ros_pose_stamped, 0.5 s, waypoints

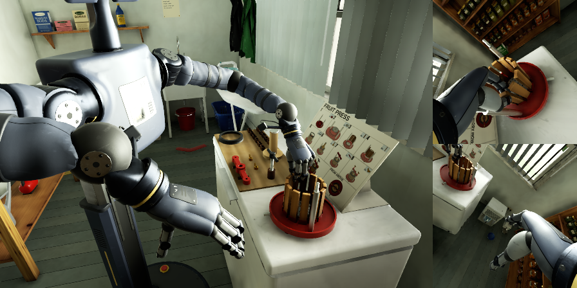R 430 -311 326, 0 0 -100, 87 50 0, 96, tips 15 -12 123, 21 106 124, 4 106 125, -13 107 122, -28 104 102. L 544 210 138, 2 -1 -100, -62 78 -2, 5, tips 15 -35 124, 23 -55 125, 6 -56 125, -10 -43 56, -22 -42 51. Base. Camera 579 -576 667, -33 82 -46, 93 35 -5
right_pose: {position: {x: 0.4301, y: -0.3109, z: 0.3256}, orientation: {x: -0.502, y: -0.865, z: 0.001, w: 0.002}}
right_gripper: {position: 0.0960}
right_thumb: {thumb_x: 0.0149, thumb_y: -0.0120, thumb_z: 0.1231}
right_index: {index_x: 0.0211, index_y: 0.1056, index_z: 0.1242}
right_middle: {middle_x: 0.0039, middle_y: 0.1063, middle_z: 0.1253}
right_ring: {ring_x: -0.0125, ring_y: 0.1067, ring_z: 0.1216}
right_little: {little_x: -0.0282, little_y: 0.1044, little_z: 0.1022}
left_pose: {position: {x: 0.5438, y: 0.2099, z: 0.1381}, orientation: {x: -0.330, y: 0.944, z: -0.007, w: 0.006}}
left_gripper: {position: 0.0052}
left_thumb: {thumb_x: 0.0146, thumb_y: -0.0355, thumb_z: 0.1240}
left_index: {index_x: 0.0232, index_y: -0.0553, index_z: 0.1254}
left_middle: {middle_x: 0.0057, middle_y: -0.0561, middle_z: 0.1252}
left_ring: {ring_x: -0.0101, ring_y: -0.0426, ring_z: 0.0559}
left_little: {little_x: -0.0219, little_y: -0.0417, little_z: 0.0506}
base: {forward: 0.0000, left: 0.0000, turn_left: 0.000}

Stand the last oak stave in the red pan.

right_pose: {position: {x: 0.4301, y: -0.3108, z: 0.3256}, orientation: {x: -0.502, y: -0.865, z: 0.001, w: 0.002}}
left_pose: {position: {x: 0.5437, y: 0.2099, z: 0.1448}, orientation: {x: -0.330, y: 0.944, z: -0.006, w: 0.006}}
left_gripper: {position: 0.0203}
left_thumb: {thumb_x: 0.0143, thumb_y: -0.0276, thumb_z: 0.1244}
left_index: {index_x: 0.0233, index_y: -0.0652, index_z: 0.1256}
left_middle: {middle_x: 0.0058, middle_y: -0.0647, middle_z: 0.1254}
left_ring: {ring_x: -0.0101, ring_y: -0.0426, ring_z: 0.0579}
left_little: {little_x: -0.0219, little_y: -0.0412, little_z: 0.0531}
